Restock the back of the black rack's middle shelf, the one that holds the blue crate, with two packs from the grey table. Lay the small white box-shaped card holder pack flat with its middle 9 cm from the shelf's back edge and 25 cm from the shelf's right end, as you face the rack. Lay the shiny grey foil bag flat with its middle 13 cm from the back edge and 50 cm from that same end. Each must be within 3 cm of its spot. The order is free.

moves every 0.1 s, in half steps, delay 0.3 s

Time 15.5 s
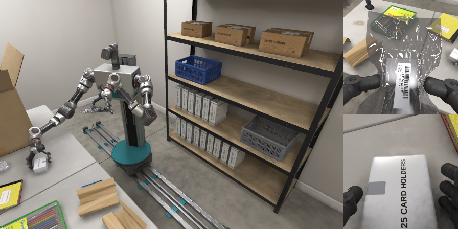C532 R278756502540555426412500453096t500442645i523556646m500556646r477556646e278728625 L385666530463553423411505546046t500535630i523399630m500472631r477398630e460699559

Ri500500501
hold
hold
hold
hold
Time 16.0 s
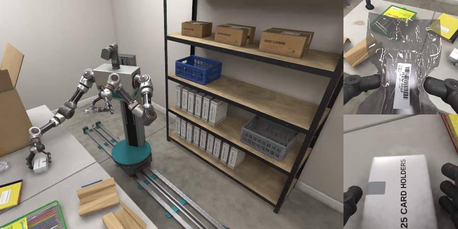C532 R278756502540555426412500453097t500442645i523557646m500557647r477557647e278728625 L385666530463553423411505546046t500535630i523399630m500472631r477398630e460699559

hold
hold
hold
hold
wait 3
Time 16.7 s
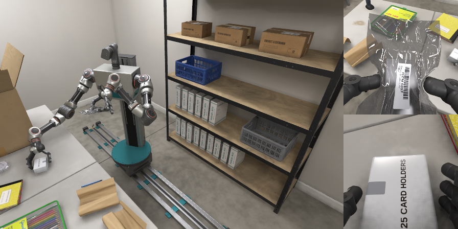C532 R278756502540555426412500453097t500442645i523557647m500557647r477557647e278728625 L385666530463553423411505546046t500535630i523399630m500472631r477398630e460699559

hold
hold
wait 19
Rt500504500i500497500m500497500r500497500
Rt500505500i500496500m500496500r500496500
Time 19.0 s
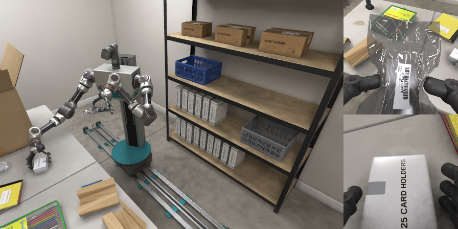C532 R278756502540555426412500453097t500442645i523557647m500557647r477557647e278728625 L385666530463553423411505546046t500535630i523399630m500472631r477398630e460699559

hold
Ri500496500m500496500r500496500
Ri500496500m500496500r500496500
Rt500502500i500496500m500496500r500496500
Rt500503500i500496500m500496500r500496500
Rt500503500i500496500m500496500r500496500
Rt500503500i500496500m500496500r500496500
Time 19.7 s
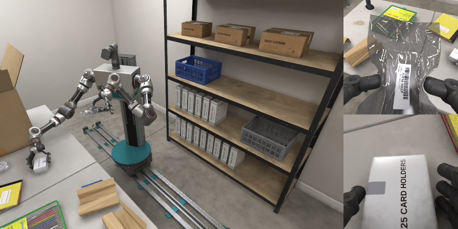C532 R278756502540555426412500453087t500446645i523551647m500551647r477551647e278728625 L385666530463553423411505546046t500535630i523399630m500472631r477398630e460699559

Rt500504500i500496500m500496500r500496500
Ri500495500m500496500r500496500
Rt500504500m500496500r500496500
Rt500504500i500495500m500495500r500495500
Rt500504500i500495500m500495500r500495500
Rt500499500i500495500m500500499r500495500
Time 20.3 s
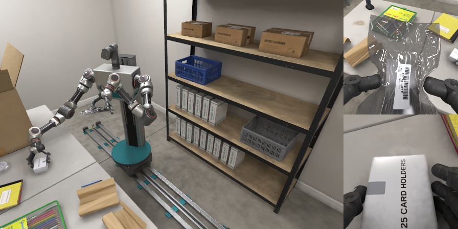C532 R278756502540555426412500453077t500450645i523545647m500545647r477545647e278728625 L385666530463553423411505546046t500535630i523399630m500472631r477398630e460699559

Ri500495500m500501500r500501500
Rt500504500i500499500m500499500r500499500
Rt500509500m500496500r500498500
Rt500512499i500498499m500495499r500495499
Rt500510499i500496499
Ri500495499m500494499r500494499
Rm500494500
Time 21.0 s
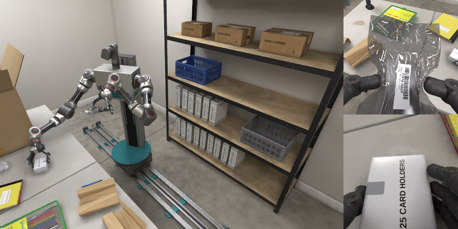C532 R278756502540555426412500453072t500452645i523540647m500542647r477542647e278728625 L385666530463553423411505546046t500535630i523399630m500472631r477398630e460699559

hold
Rt500509500i500496500
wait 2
R500482502
R502458504e492498503
R508432515e485500510
R515416531e476504522
R520408542500502500500e471506529
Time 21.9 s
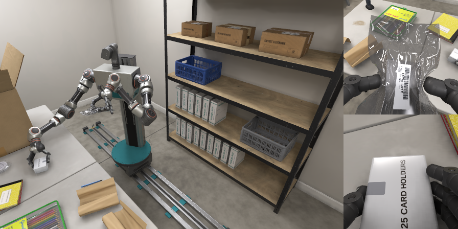C532 R278754502539555426412500453071t500453645i523539646m500542647r477541646e277728626 L385666530463553423411505546046t500535630i523399630m500472631r477398630e460699559

R525406550500504500500e471506533
R530410557498510498500e471508537
R532414565498516498500e474510541
R537420571498520498500e478512540
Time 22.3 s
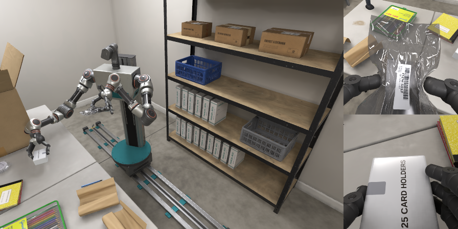C532 R281738508538555426411500454071t500453645i523538646m500542647r477541646e273729630 L385666530463553423412505546046t500535630i523399630m500472631r477398630e460700559

R537422575496524498500e483508532
R537422575496524498500e486504523
R539422575498524498500e491498509
R539422573498526498500e495492494
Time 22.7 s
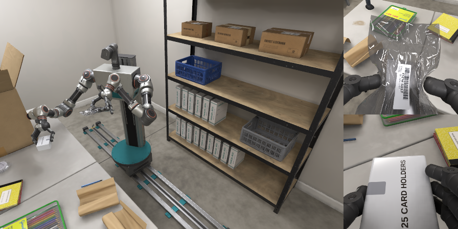C532 R288719521529554421406500465071t500453645i523538646m500542647r477541646e267731639 L385666530463553423412505546046t500535630i523399630m500472631r477398630e460700559

R539424573496526500500e498486482
R539424573496526500500e503480468
R537422573498526498500e500464456
R537422573498526498500e479430448
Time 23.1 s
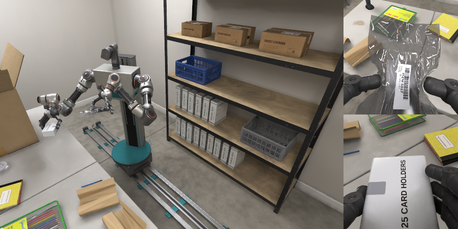C532 R296702537513551415401499484071t500453645i523538646m500542647r477541646e265731641 L385666530463553423411505546046t500535630i523399630m500472631r477398630e460700559

R539424573498526500500e464400443
R532434561498522500500e467394447
R525448548498516500500e474404458
R515470529500510500500e489436471
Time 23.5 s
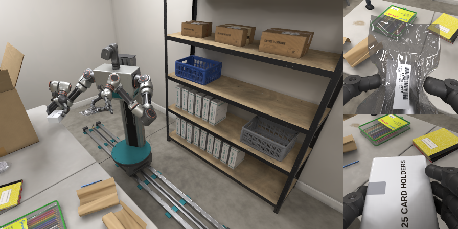C532 R305686553496548413400500504071t500453645i523538646m500542647r477541646e263723633 L385666530463553423411505546046t500535630i523399630m500472631r477398630e460699559

Re497472488
R500496500
hold
hold
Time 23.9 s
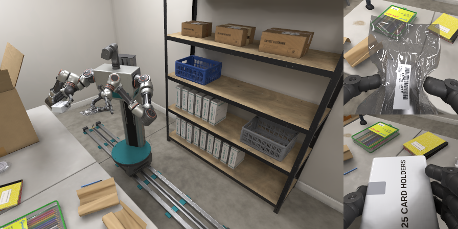C532 R310675563485546413401499517071t500453645i523538646m500542647r477541646e258704624 L385666530463553423411505546046t500535630i523399630m500472631r477398630e460700559

hold
Le510490499
Le534466497
R500500502 Le552446495
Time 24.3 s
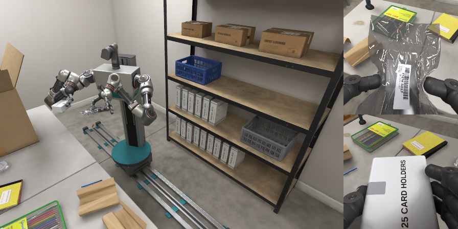C532 R310674563484547413402499517071t500453645i523538646m500542647r477541646e258703624 L385666530463553423411505546046t500535630i523399630m500472631r477398630e460699559

Le558436498
Le557434503
Le541450504
hold
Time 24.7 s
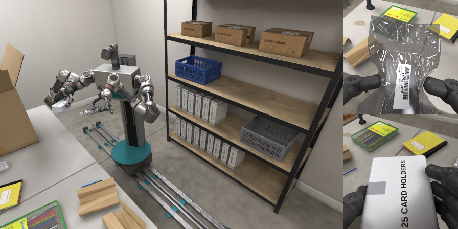C532 R310675564485547413401499517071t500453645i523538646m500542647r477541646e258703624 L385666530464553423411506546046t500535630i523399630m500472631r477398630e467693558

hold
hold
hold
B500500501
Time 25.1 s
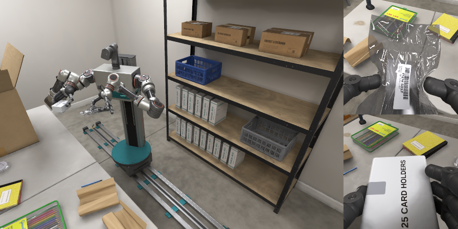C532 R310675564485547413401499517071t500453645i523538646m500542647r477541646e258703624 L385666530464553423411506546046t500535630i523399630m500472631r477398630e475683559

B500501505
B501502509
B502503513
Ri500499500r500494500 B502504517
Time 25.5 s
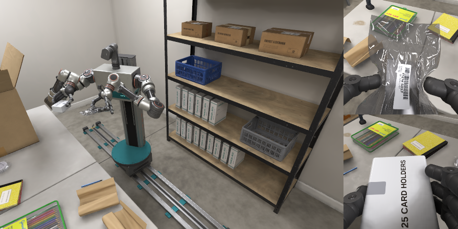C532 R311675563485547413401499517071t500453645i523538646m500542647r477541646e258703624 L386666530464553423411505546046t500535630i523399630m500472631r477398630e475683559

B503505521
B504506525
B505507530
B506508534
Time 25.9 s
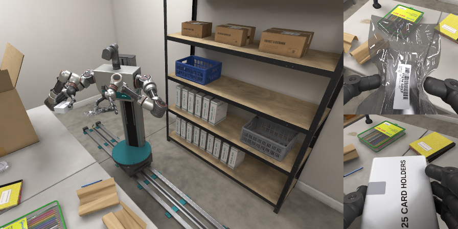C532 R317675559489547412401499513071t500453645i523538646m500542647r477542647e261703618 L393666529467553422409505542046t500535630i523399630m500472631r477398630e481683561

B507510537
B509512540
B511514544
B513515547
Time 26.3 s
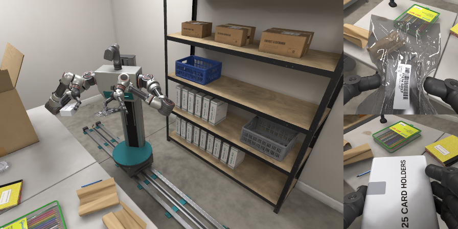C532 R332675549497547412400499503071t500454645i523538646m500542647r477542647e270703604 L410666527475553419406505533046t500535630i523399630m500472631r477398630e494683567

B515516550
B518518554
B521520557
B525522560
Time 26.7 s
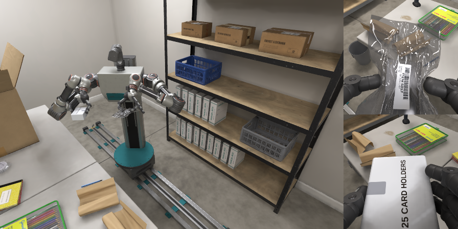C532 R355675536509547412401499489071t500454645i523538646m500542647r477542647e286703583 L436666525486553416402505520046t500535630i523399630m500472631r477398630e513683576

B529522563
B533523566
B536524568
B541524570
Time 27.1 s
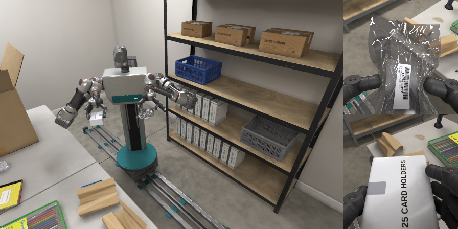C532 R389675521524547415404499472071t500454645i523538646m500542647r477542647e312703556 L471666525501553415400505502046t500535630i523399630m500472631r477398630e536683588

B546523573
B551522575
B555520576
B559518578
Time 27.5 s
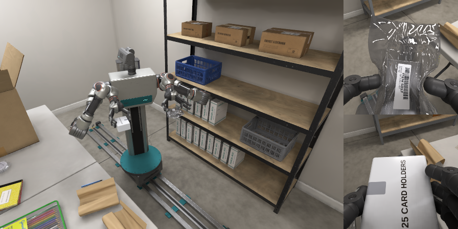C532 R433674506542547422412499453071t500454645i523538646m500542647r477542647e349703525 L513666527519553417402505481046t500535630i523399630m500472631r477398630e563683603

B563515580
B567512581
B570509582
B572504582
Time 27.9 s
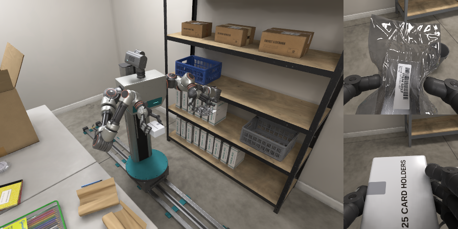C532 R484675494559547434426499433071t500454645i523538646m500542647r477542647e398703494 L557666532538553424409505459046t500535630i523399630m500472631r477398630e587684618

B573499583
B574494584
B575489584
B575485584
